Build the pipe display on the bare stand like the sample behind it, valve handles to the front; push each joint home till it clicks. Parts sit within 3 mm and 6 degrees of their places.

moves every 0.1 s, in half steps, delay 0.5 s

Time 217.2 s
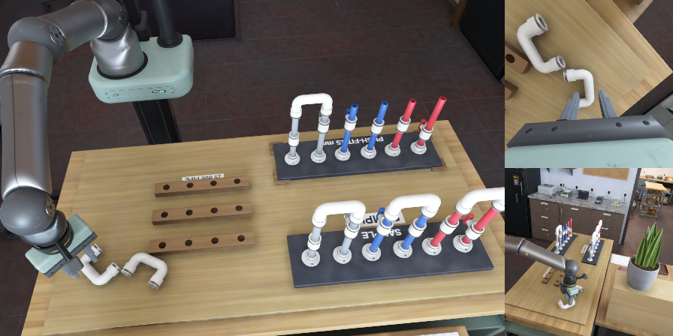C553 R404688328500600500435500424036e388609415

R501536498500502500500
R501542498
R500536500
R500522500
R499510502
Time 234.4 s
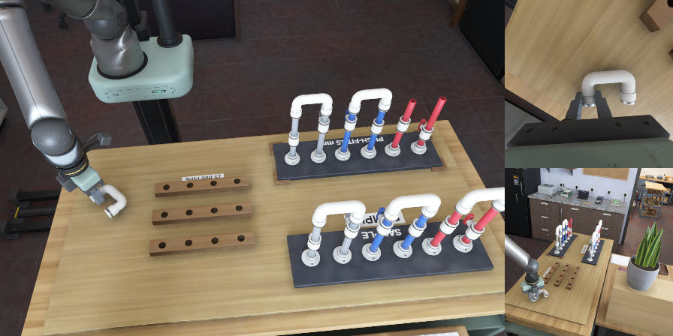C553 R396696377500600500576500435024e374576440

R498500499500500500518
hold
R500500500
hold
R500494500
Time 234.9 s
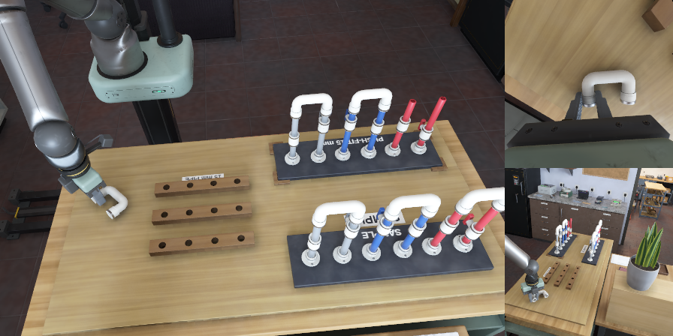C553 R396697377500600500576500435024e374576439

R500482500
R500468500500502500500
R502456501500506500500
R504456500503514504500
R507466499503522506500
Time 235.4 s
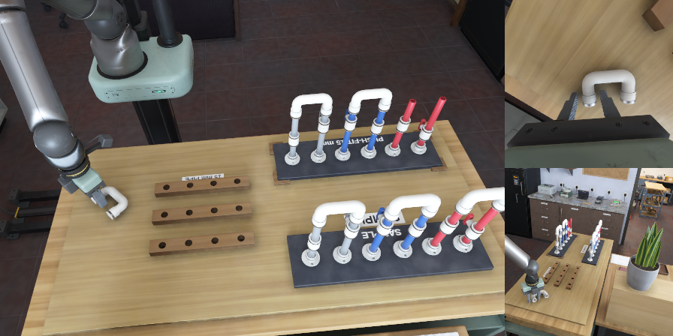C553 R396697377500600500576500435042e374576440

R510478499504528509500
R509490500506532510500
R511498501506534510494
R510500499505536512500
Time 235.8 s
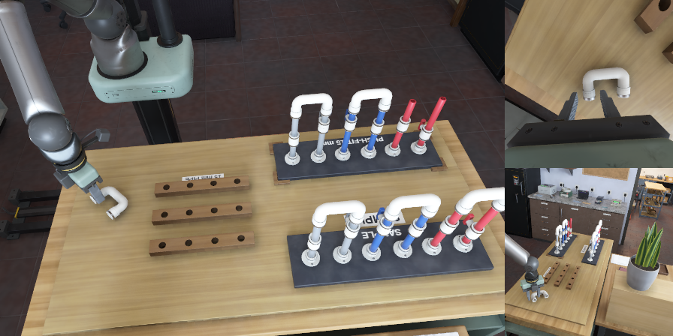C553 R396689377500600500573500432042e375573444

R511498501505536512500
R512498500505534512500
R511498501502534513500
R512498500501536514500
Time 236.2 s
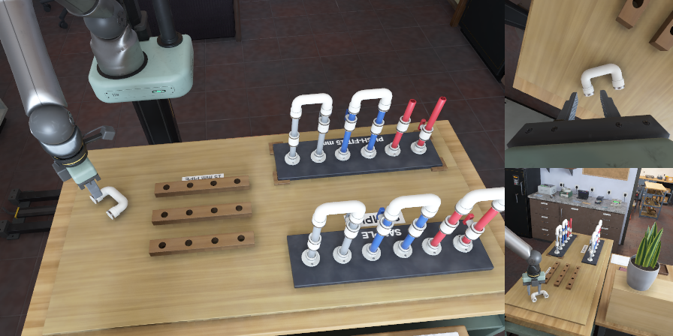C553 R398685377494600505557507418042e380572443

R512498500501536514500
R512500500501534514500
R509500500501534514500
R509498500501534514500
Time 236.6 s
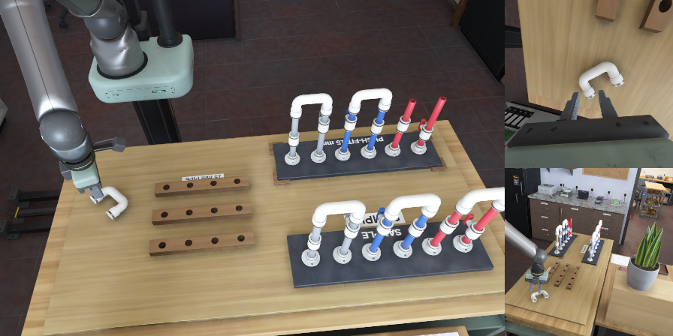C553 R400685377487599511532515406036e387574441

R511498501500534516500
R512498500498534517500
R512498500498532517500
R511498501498532517500
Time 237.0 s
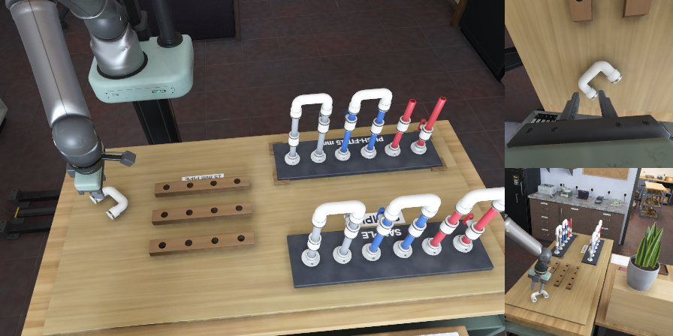C553 R403685377480597516504517402036e393576438

R512498500498532517500
R512498500497532519500
R509498500497532519500
R511500501497530519500
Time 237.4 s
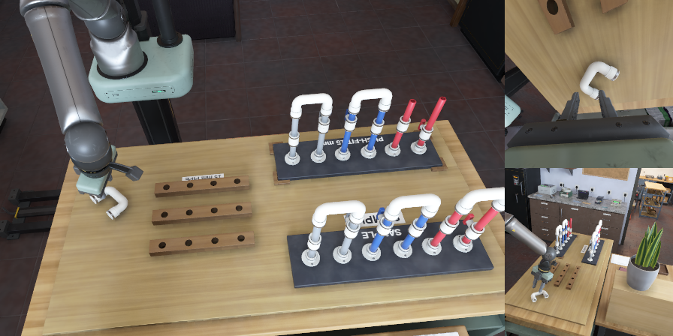C553 R405684377473594522476515404036e399579436

R509504500496526516500
R506510501498520512500
R501512503498514508500
R499514502
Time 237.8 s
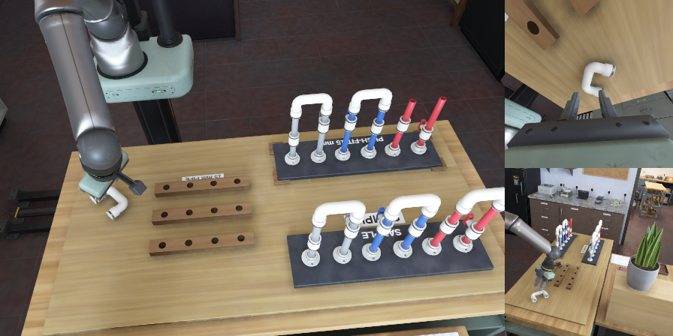C553 R407684377467590527451509413036e404582434

R499510502
R498504499500500500500
hold
R500500500
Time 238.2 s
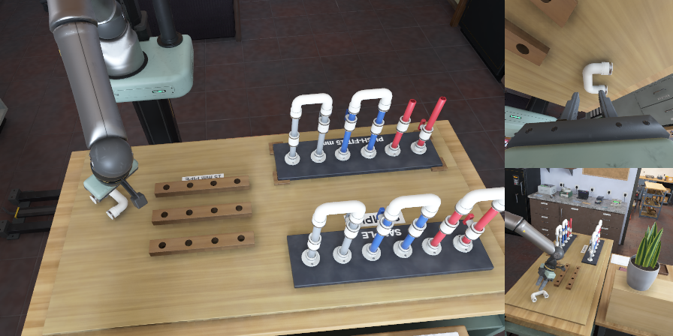C553 R409685378463587532436501423036e408586432

hold
hold
hold
R499508502
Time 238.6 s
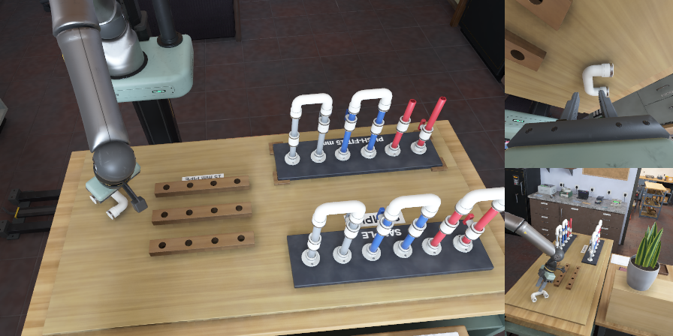C553 R409687378462587532435500424036e409586431

R498520504502500501500
R495534504
R495542504
R494534506
R496522503
R497510501
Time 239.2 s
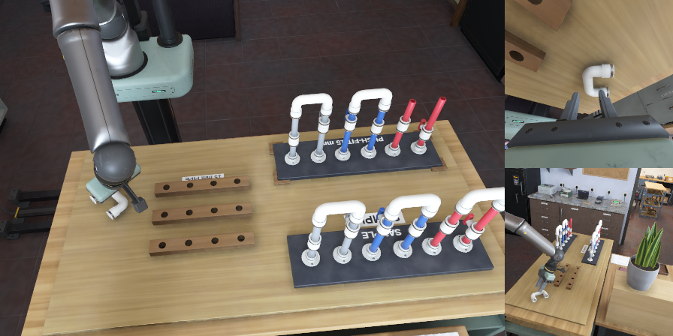C553 R409688378462587532435500424036e409586431

R500504500
hold
R500500500500500500464
hold
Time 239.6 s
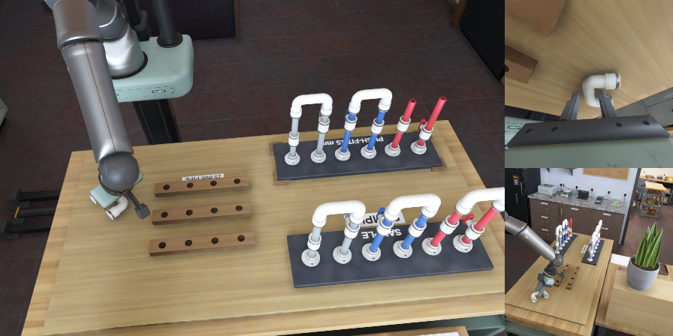C553 R408696379462586533435500424036e409590428

hold
hold
hold
hold
R502490501
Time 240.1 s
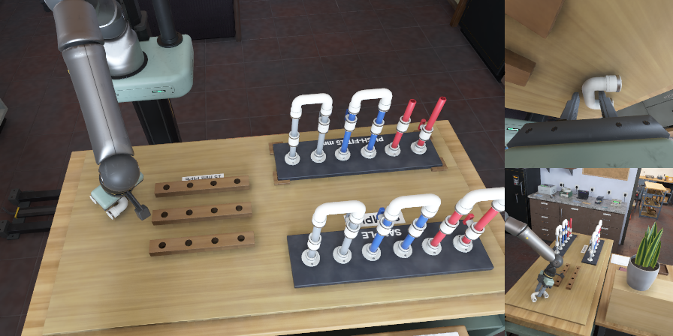C553 R408696379462586533435500424021e409590428

R502476501501498498500
R509458500500492496500
R515446501499486493500
R523438504500480488500
R530436503499474486500
R537438504498468483500
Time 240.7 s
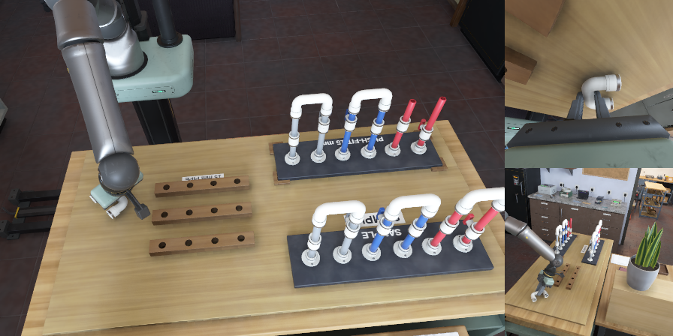C553 R408694379462587533435500424020e409589429

R538440505498466483500
R537440504498466483500
R538440505497466485500
R538440505496466486500
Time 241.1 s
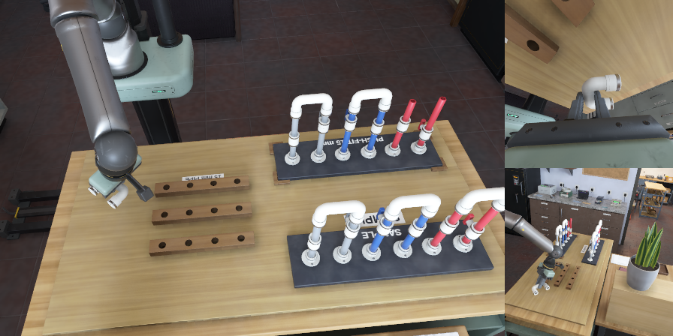C553 R413681380465590526447504415020e407580436

R538440505496466486500
R537440504496464486500
R537440504495464488500
R538442505494464490500
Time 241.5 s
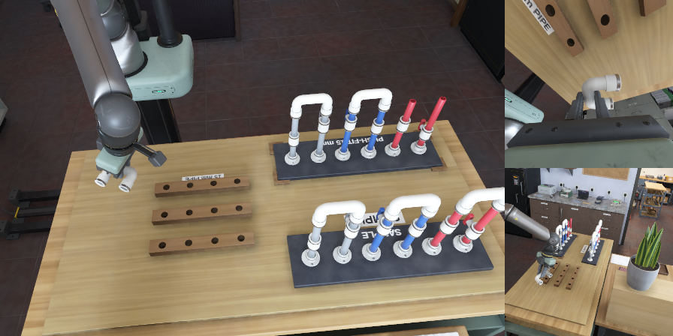C553 R421668380471594516472508404020e404572445

R538442505494464490500
R538440505492464489500
R539438503491464491500
R538438502492464493500
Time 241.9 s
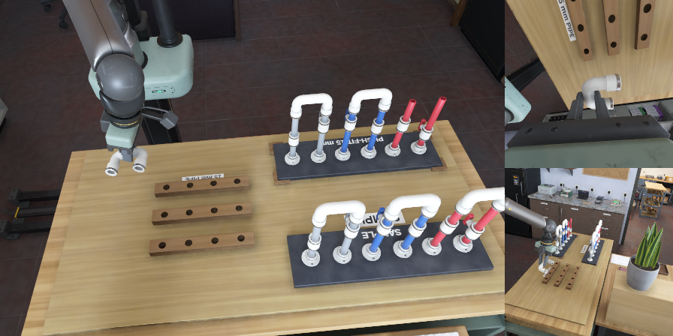C553 R429654381478597505500505400020e402566453

R538440502492464493500
R537440504489464494500
R538440505489464494500
R540440506489466496500
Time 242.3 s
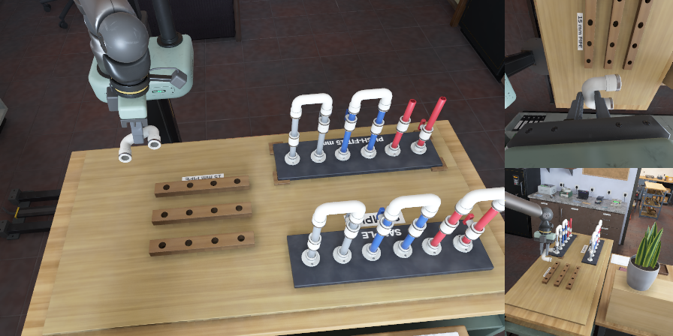C553 R438641382485599494527499404020e401562460

R537440504489466496500
R538438505488464498500
R538440505488464498500
R541442504487464499500
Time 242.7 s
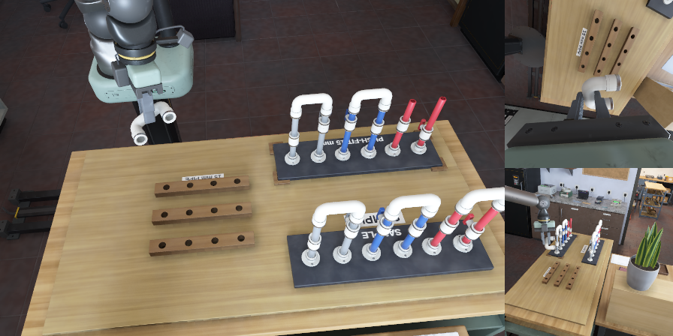C553 R446628383492598484553491416020e400559466

R543446505486464501500
R549458506486466501500
R556472510484466500500
R565484510483466502500
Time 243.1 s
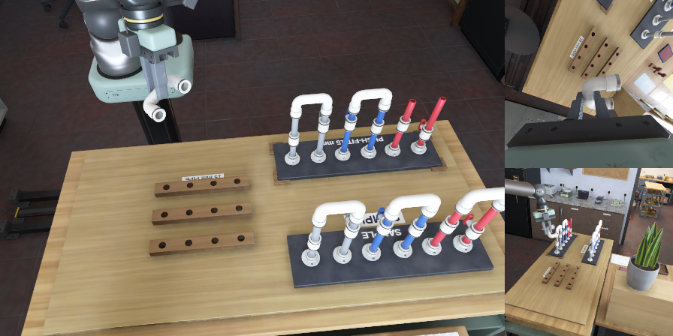C553 R455614384500597474573482434020e399557471

R568492512482466504500
R571498512482466504500
R570498513482468504500
R573498513481468506500
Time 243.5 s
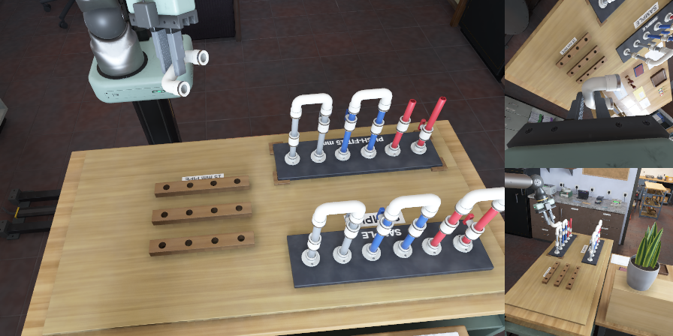C553 R466605385507593464588477458020e400557473

R573498513480468507500
R571498512480468507500
R570498513480470507500
R570498513479470509500
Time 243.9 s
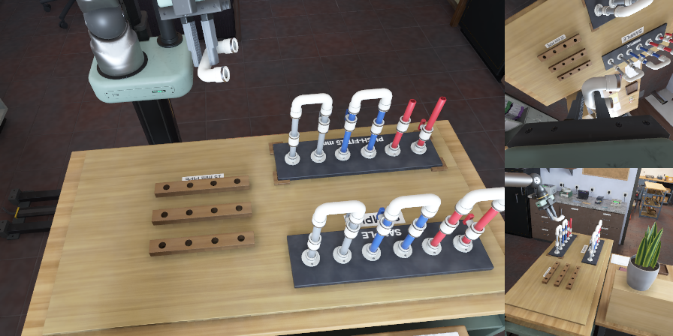C553 R481604388514588454596477485020e404557473

R572498514477470508500
R573496513477470508500
R571496512476472510500
R570498513475474512500
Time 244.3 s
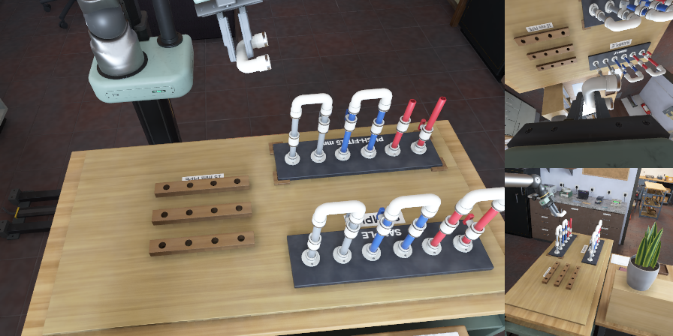C553 R497604390521581446598483511020e408559471

R572496514475474512500
R572496514475474512500
R570498513474474513500
R570496513474474513500
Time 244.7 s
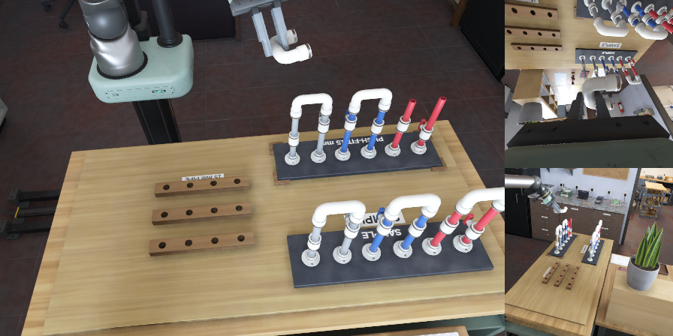C553 R513603393528573438593494535020e415561469

R570496513474476513500
R570496513473478515500
R572496514472478514500
R572496514472478514500
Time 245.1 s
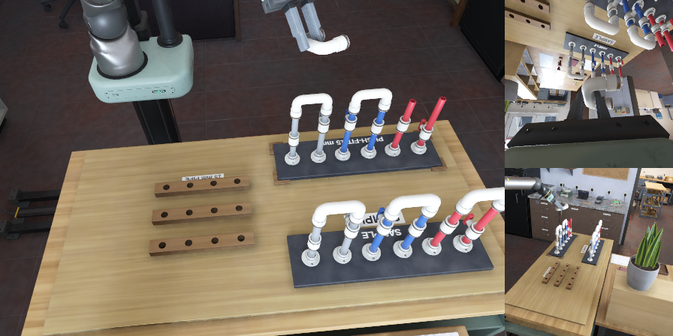C553 R528602396534564431584512552020e424565467

R569496515472480514500
R571496516471482516500
R572496514471482516500
R570496513471482516500
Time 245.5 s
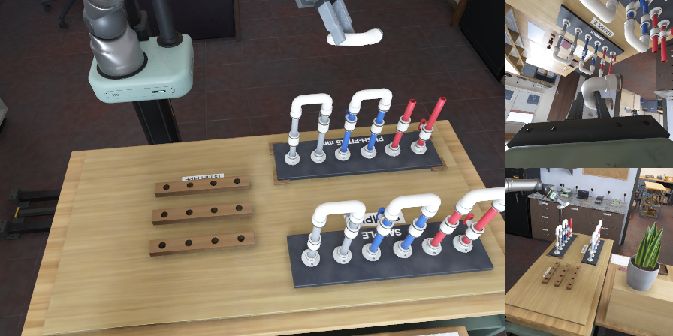C553 R544602399539554426572532562020e434571466

R569496515470482518500
R567500514470484518500
R564508512468486517500
R558520511468486517500
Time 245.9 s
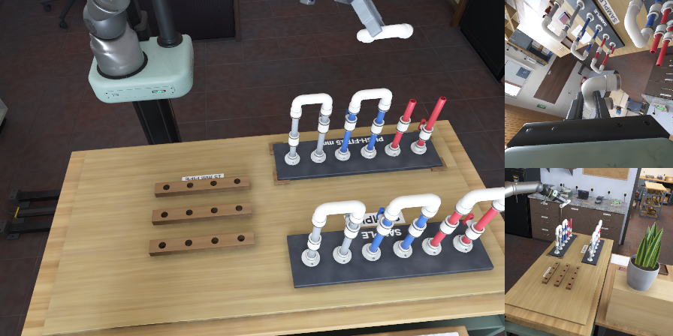C553 R560601402544543422557554562020e446579467

R551532512468488517500
R543544510468490517500
R539552508469490519500
R536556509469490519500
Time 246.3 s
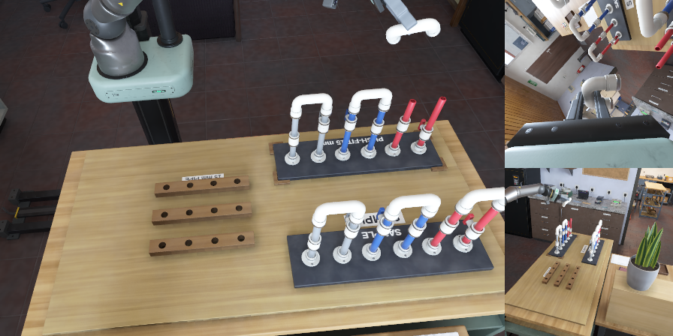C553 R575601404549532419541574553020e458589470

R536558509467492518500
R536558509467494518500
R535556508468494517500
R533556507471494516500
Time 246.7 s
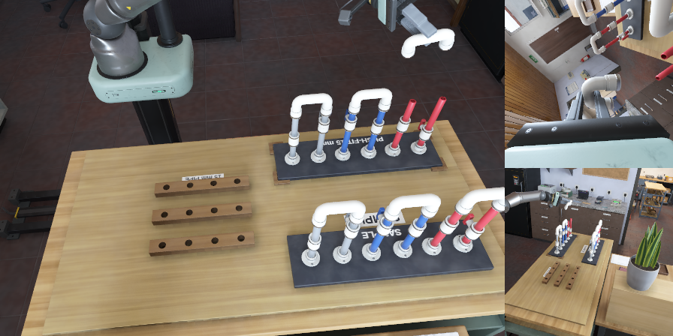C553 R585610406552519417525590536020e465598473

R528554506473496515500
R520550504480498512500
R514542503487498507500
R506528501e506524494
